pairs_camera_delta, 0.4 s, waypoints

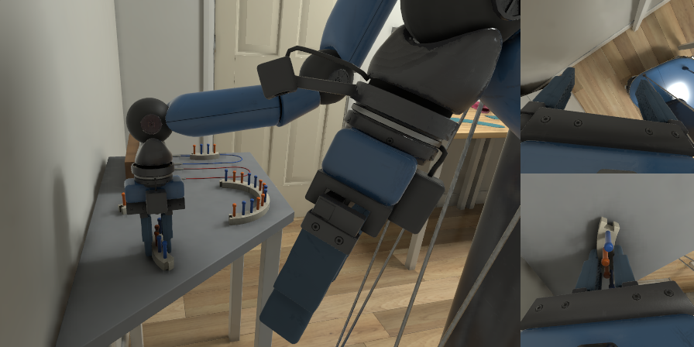R -184 129 660, -2 96 27, 94 -7 33, 22. L 38 85 284, -39 88 29, 41 -11 91, 94. Base. Camera 397, 6 -92 -38

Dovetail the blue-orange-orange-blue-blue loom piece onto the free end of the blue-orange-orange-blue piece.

R: position x=+7 y=-74 z=+19 rotation rx=+0.7 ry=+7.3 rz=+9.3 grip=-22 | L: position x=+0 y=+0 z=+0 | base forward=+0 left=+0 turn_left=+0.0
